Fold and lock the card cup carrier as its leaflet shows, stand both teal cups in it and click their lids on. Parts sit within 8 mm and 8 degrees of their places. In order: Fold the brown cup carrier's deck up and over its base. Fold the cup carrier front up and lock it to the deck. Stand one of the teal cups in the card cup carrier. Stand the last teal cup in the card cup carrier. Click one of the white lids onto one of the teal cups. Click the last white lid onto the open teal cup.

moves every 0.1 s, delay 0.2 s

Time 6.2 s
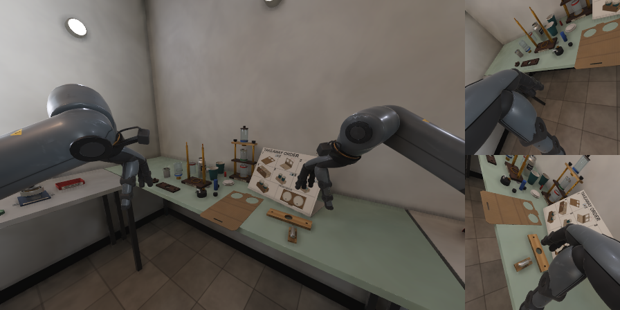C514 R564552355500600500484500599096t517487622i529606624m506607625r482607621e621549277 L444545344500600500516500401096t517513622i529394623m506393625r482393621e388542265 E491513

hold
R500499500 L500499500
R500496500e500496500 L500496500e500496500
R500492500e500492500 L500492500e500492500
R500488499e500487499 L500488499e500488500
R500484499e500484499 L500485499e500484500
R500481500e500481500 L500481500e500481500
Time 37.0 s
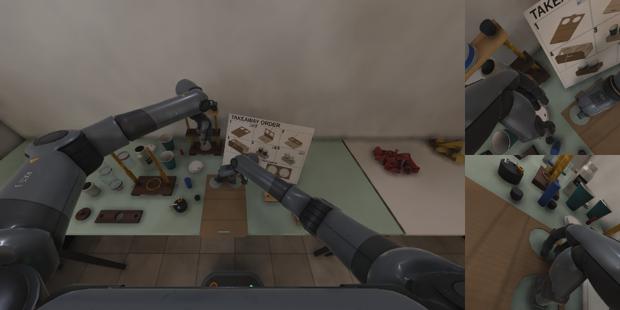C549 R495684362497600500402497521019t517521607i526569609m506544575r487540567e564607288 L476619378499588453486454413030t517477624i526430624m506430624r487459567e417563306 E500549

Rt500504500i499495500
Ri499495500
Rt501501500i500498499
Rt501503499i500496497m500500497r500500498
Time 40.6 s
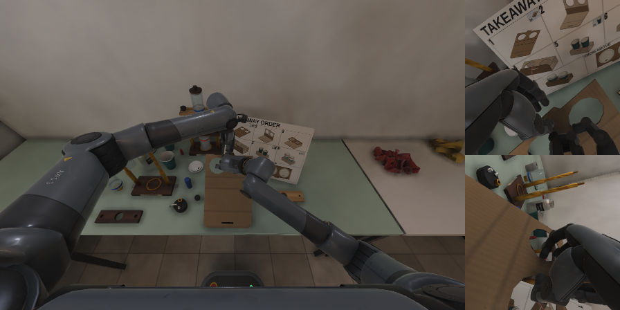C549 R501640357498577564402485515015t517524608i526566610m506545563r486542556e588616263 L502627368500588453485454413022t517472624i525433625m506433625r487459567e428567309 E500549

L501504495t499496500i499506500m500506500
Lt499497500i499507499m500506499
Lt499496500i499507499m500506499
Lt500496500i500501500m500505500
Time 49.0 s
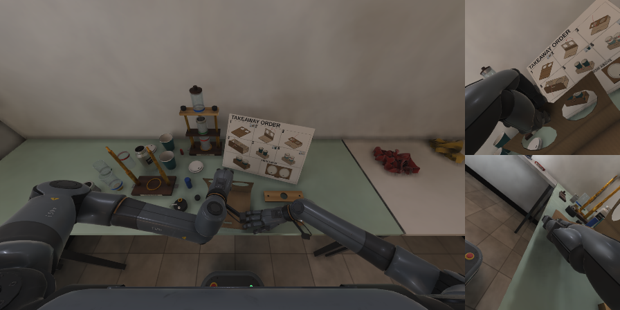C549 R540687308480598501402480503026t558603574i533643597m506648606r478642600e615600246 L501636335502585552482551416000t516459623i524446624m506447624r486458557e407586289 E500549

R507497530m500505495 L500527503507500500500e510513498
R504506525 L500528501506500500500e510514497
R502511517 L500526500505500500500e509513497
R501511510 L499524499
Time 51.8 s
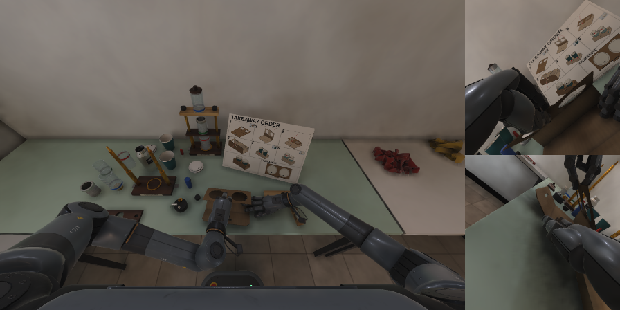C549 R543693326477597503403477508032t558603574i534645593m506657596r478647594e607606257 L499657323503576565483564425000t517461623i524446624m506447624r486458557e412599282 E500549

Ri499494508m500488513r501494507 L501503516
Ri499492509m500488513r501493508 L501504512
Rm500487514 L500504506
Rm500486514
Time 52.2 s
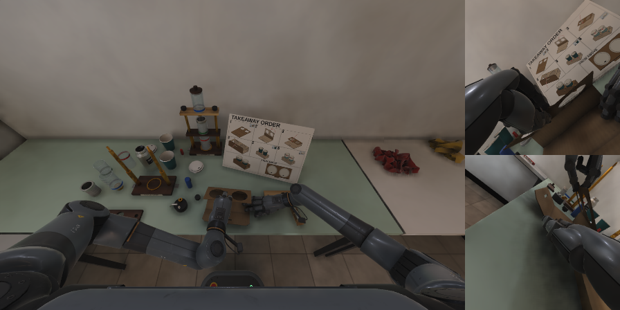C549 R543693326477597503403476508030t558603574i534644595m506655598r478645596e607606257 L499657325503576565483565426000t517461623i524446624m506447624r486458557e413599283 E500549

hold
Lt502480492i499510496m500508496
Rm500486513 L499502499495500501500t500493498i500503499m500503499
L499500497493500501500t500501500i500499500m500499500
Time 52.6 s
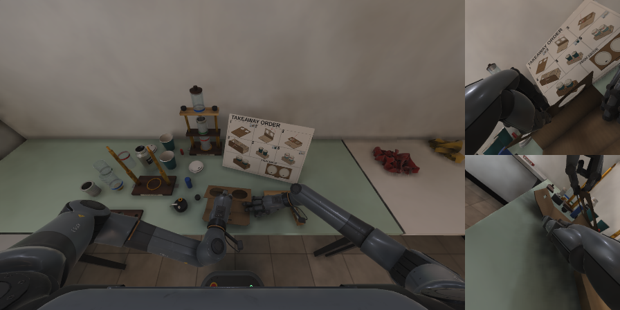C549 R543693326476597503403476508029t558603574i533643597m506654600r478644598e607606257 L499658326503576565483565426000t517461623i524446624m506447624r486458557e413599284 E500549

L499501497493500500500t500501500i500499500m500499500
R506511499498501492500m500486514 L499503498493499499500t500499500i500501500
L500503499494498499500t500499500i500501500
Rr501495505 L500503500495498499500t500501499i500499499m500498499
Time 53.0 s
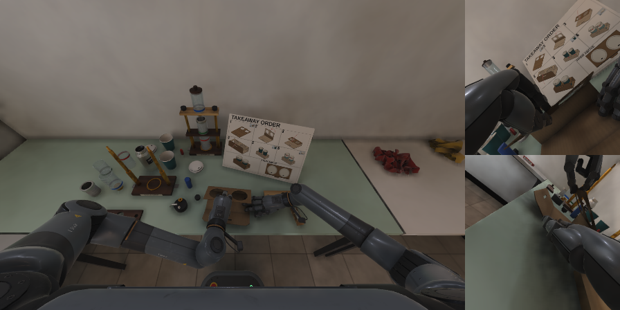C549 R543693326476597503403476508029t558603574i533643597m506654600r478644598e607606257 L499658324503580559483559421003t517464624i524443625m506445624r486458557e411598283 E500549

Rm500485514r501496505 L500503500495499498500t500507499i501492499m500491500r500501503
L500503499495499498500t500501498i500497499m500496500r500501505
Rm500485515 L500503499495499499500t500505500i501493500m500494501r500501505
Rr500496504 L500502499495499499500i501494500r500501505e499498502
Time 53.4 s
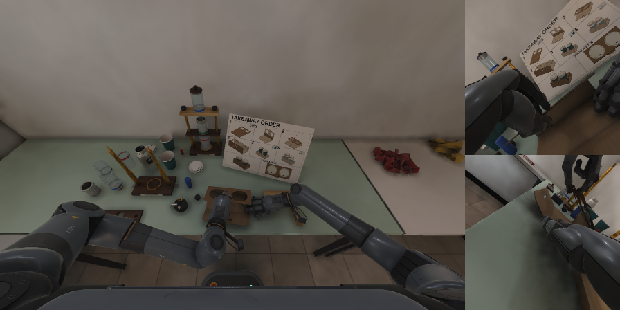C549 R543692326476597504403476508029t558603574i533643597m506654600r478644598e607606257 L499659323503585553486553416012t517468623i525439624m506439624r487458558e411598282 E500549

Rm500485515r500497503 L500502500495499499500t500509501i501490500m500492501r500501505
Rr500498502 L500502500495498499500t500503500i500498500m500496500
Rm500485514r500497503 L500502500495498499500t500507500i500496501m500491500
L500501499495499499500t500502500i500500501m500495500r500500501
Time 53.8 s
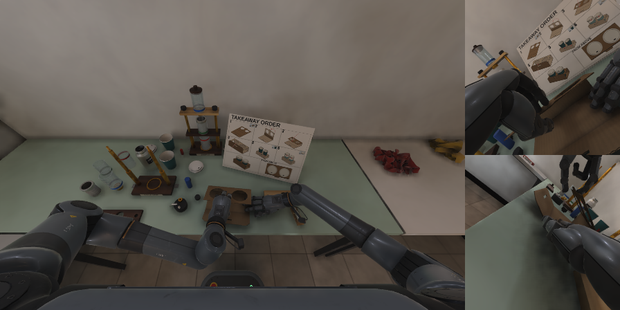C549 R543692326476597504403476508029t558603574i533643597m506654600r478644598e607606257 L499660322504588547488547413025t517473624i526430624m506433625r487460565e410597282 E500549

Ri499494506 L500502499496499499500t500507500i501494500m500491499
Rm500484515r500496503 L500502499496499500500t500502500i500498500m500499500
L501502499496500501500t500507500i501493499m500496500
Rm500483515 L501501499497500501500t500503500i500496500m500501500
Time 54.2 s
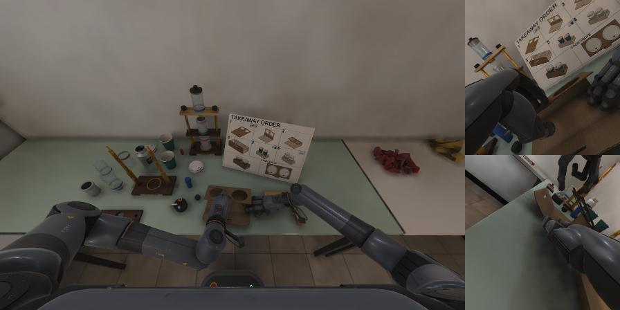C549 R543692326476597504403476508029t558603574i533643597m506654600r478644597e607606257 L499660321504591542491542410036t517478624i526427625m506424624r487460566e409597282 E500549

Rr501495505 L500501499497500500500t500507500i501492499m500495500
Rm500483516r501496505 L500502499497500500500t500503500i500498500m500499500
L500502499497500500500t500507500i500495500m500493500
Rm500483516 L501502498497500500500t500503500i500500501m500496500
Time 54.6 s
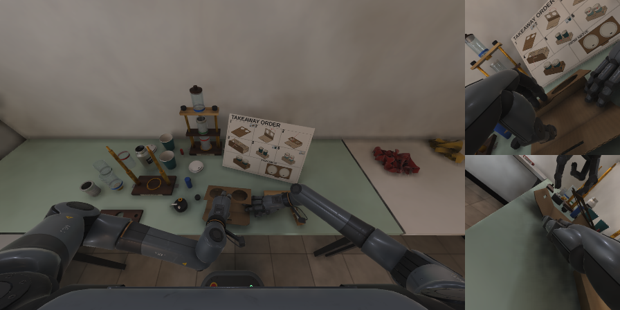C549 R543692326476597504403476508028t558603574i533642597m506653600r478643598e607606257 L498661320504593537491537408046t517484624i527420624m506422625r487460566e409597282 E500549

Rr500497504 L501502498497500501500t500507500i500495500m500492500
Rr500497503 L500502499t500502500i500499500m500497500
Rm500482516r500498503 L500502499498500500500t500506500i501494500m500495500
L500502498498500500500t500503500i500497500m500499500
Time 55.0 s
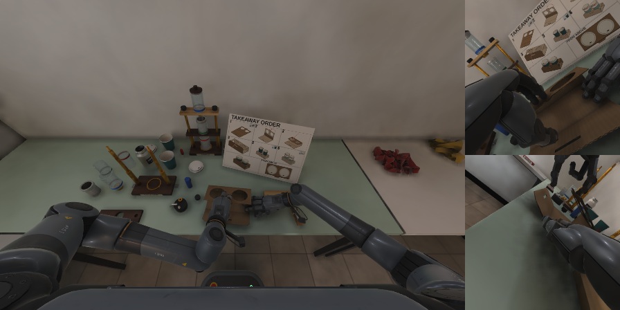C549 R543692326476597504403476508029t558603574i533642597m506654601r478643598e607606257 L498661318503594534490534406058t517490624i527416625m506415625r487460566e408597281 E500549

L500502498498500500500t500506500i501492500m500496500
Rr501496504 L500502499498500500500t500503500i500495500m500498500
Rr501495505 L500503499t500506500i501495500m500494500
Rm500482517r501496504 L500504498499500500500t500503500i500499500m500496500
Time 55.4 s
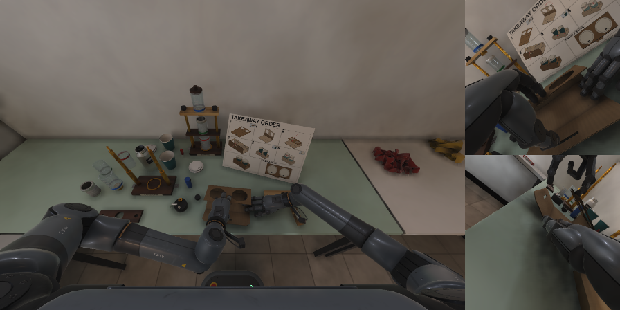C549 R543692326476597504403476508028t558603574i533642597m506653601r478644598e607606257 L498662317503595531490532406068t517495624i528410625m506411625r487460566e408597281 E500549

Rr500498501 L501505497498500501500t500506500i500497500m500492500e501499501
Ri499495505 L501505497t500504500i500498500m500495500e502499502
Rr500499501 L500507497499500500500t500504500i500496500
Rm500482516r500498502 L500509497499500500500
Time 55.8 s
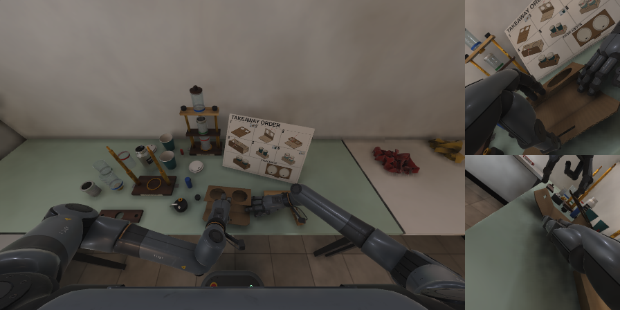C549 R543693326476597504403476508028t558603574i533642597m506654601r478643598e607606257 L498664315503595530490530405079t516500624i528405625m506404625r487460566e408597281 E500549

Ri499495506 L500510497m500501500
L500510498500500500500m500501500
Rm500481517r500498503 L500510499501500500500t501496500i500502500m500502500
Rr500497503 L501510500502500500500t501492501i500504501m500504500r500500497
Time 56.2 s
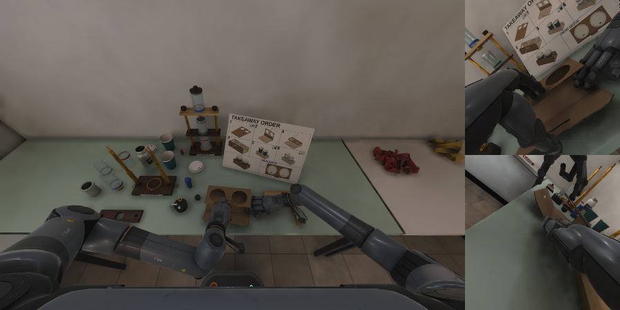C549 R543693326476597504403476508029t558603574i533643596m506654600r478644597e607606257 L498667313503596529490529405084t516503624i528402625m506402625r487460566e409598280 E500549

Rm500480517r500498503 L501506503502500500500t501490501i500506501m500505500
Rr500499502 L501503507502500500500t500494500r500500497
L501501508502500499500t500494500i500504500m500504500r500500497
Rr500499501 L501501508502500499500t500498500m500503500r500500497
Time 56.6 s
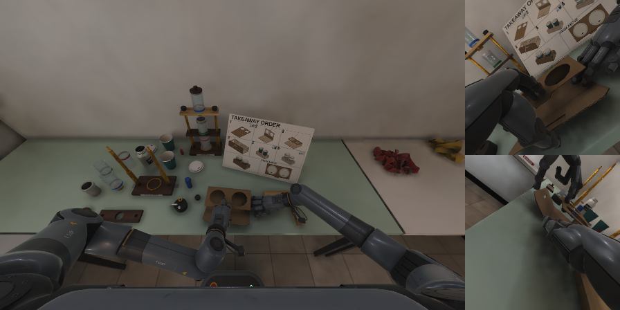C549 R543693326476597504403476508028t558603574i533643597m506653601r478644598e607606257 L498670313503595532490532406072t517495625i528407626m506406624r487460564e410600279 E500549

Ri499495505r501496504 L501500508t500495500i500503500m500504500r500500497
Rm500480518r500499501 L501499507499500501500r500500497
L501499506497500501500t500493500i500504500m500504500
R506513499r500500499 L501499506496500500500t500494500i500505500m500504500r500499498
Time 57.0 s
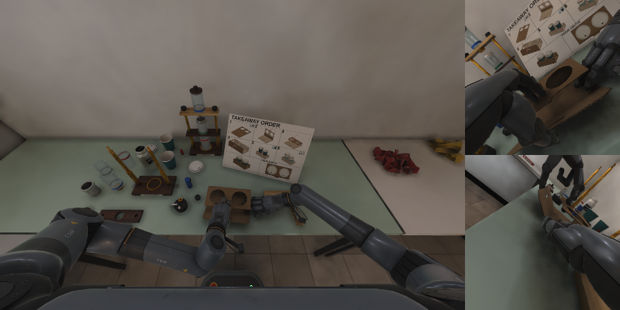C549 R543692326476597504403476508028t558603574i533642597m506653601r478643599e607606257 L498670316504594534491535407064t517491624i527411626m506410624r487460560e410600279 E500549

Rr500500499 L501498507494500500500t500494499i500505499m500504500r500499498e498493507
Ri499496504r500500498 L501498507492500501500t500494499i500505499m500505500
Rr500500498 L501497507491500501500t500493499i500506500m500506500r500499499
Rr500500498 L501496507489500501500t500492499i500506500m500507500
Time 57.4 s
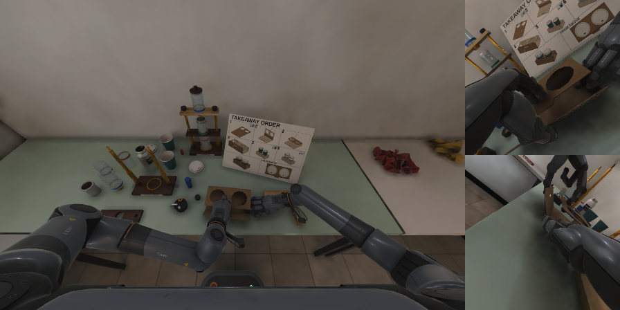C549 R543692326476597504403476508028t558603574i533642597m506653601r478643599e607606257 L498668318503596528490528404053t517485624i527416625m506415624r487459557e410598281 E500549

Rr500500497 L501496507487500502500t500492499i500506500m500507500r500499499
L501496507486500502500i500506499m500506499
Rr500498499 L501497505490500501500
Rr500500497 Lt500498500i500503500m500502500r500500501
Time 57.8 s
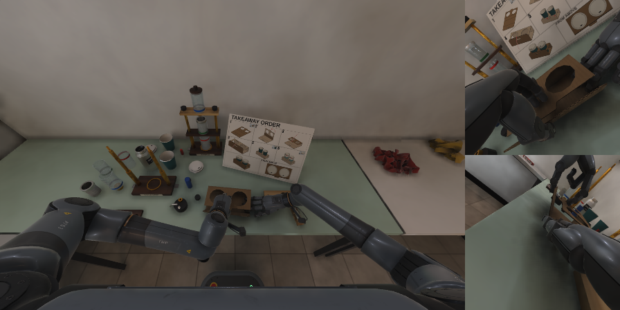C549 R543692326476597504403476508028t558603574i533642596m506653601r478644597e607606257 L499667319501599511490511401038t517478623i526423625m506423624r486458556e409595284 E500549

Rm500479518r500499502 Lt500499500r500501502
Ri499495505r500500502 Lr500501504
Ri499495506r500499503 Lr500501504
Rm500479519r500500501 Lt500499500i500501500m500501500r500501504
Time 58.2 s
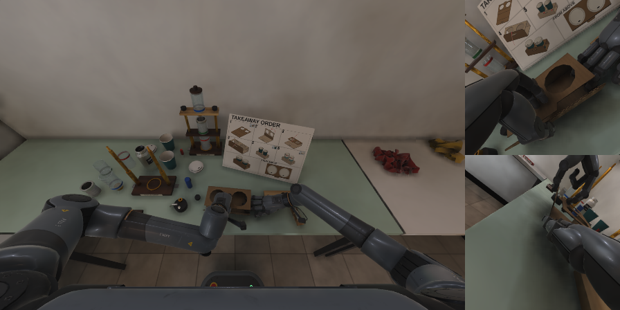C549 R543692326476597504403476508029t558603574i533643596m506654600r478643596e607606257 L499666319500600505490505401035t517478623i526426625m506426624r487458558e409593285 E500549

Rr500499501 Lt500500501
Ri499496505m500478519 L501502503r500500502
Rm500478519 Lr500500502
Rr500500501 Lt500499499m500499500r500500502
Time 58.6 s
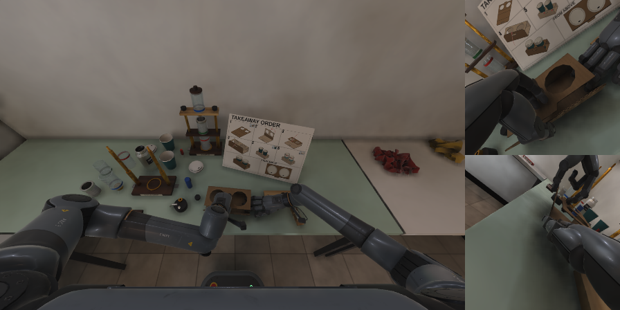C549 R543692326476597504403476508029t558603574i533643597m506654601r478643597e607606257 L499666320500600506490506401035t517479624i526427625m506427624r487459562e409593285 E500549

Ri499497504
Lr500500501
Ri499496505r500501500 L500501503499500500500t500496499i500501500m500501500
Rm500477519 L500500503497500500500t501492499i500503500m500504500r500500499
